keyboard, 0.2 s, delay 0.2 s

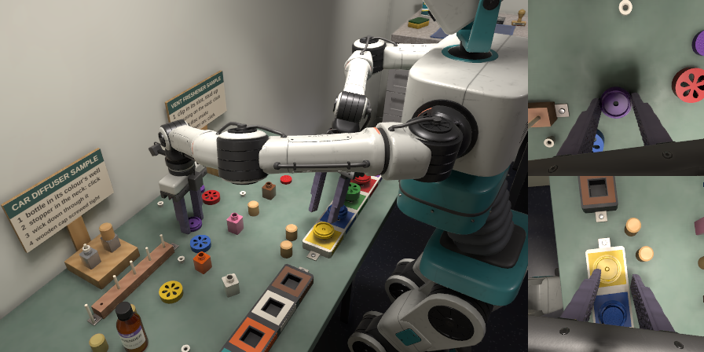R 111 658 773, -22 96 -19, -69 -1 73, 48. L -221 724 830, 0 100 0, 45 0 90, 49. Base. Camera 1538, -3 58 82, 100 5 0

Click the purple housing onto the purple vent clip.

R> a4 r1 w46 e6 L> d17 r30 w7 x10
